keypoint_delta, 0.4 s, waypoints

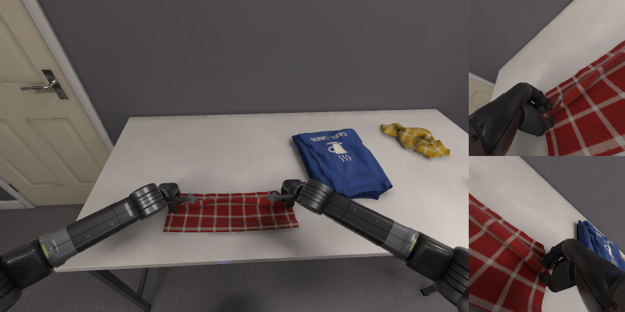R 183 648 420, 0 100 2, -5 -2 100, 14, tips 15 32 124, 21 61 125, 4 61 125, -13 62 122, -28 63 109. L -204 648 406, 0 100 1, 5 1 -100, 14, tips 15 -32 124, 21 -61 125, 4 -61 125, -13 -62 122, -27 -64 110. Base. Head -3 45. Camera 1485, 0 70 71, 100 0 0

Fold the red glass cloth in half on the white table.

R500501505501500477499499524t500486500i500513500m500510500r500507500l500508500 L500501505500500484498500517t500507500i500489500m499488501r500493500l500493500 B500500500
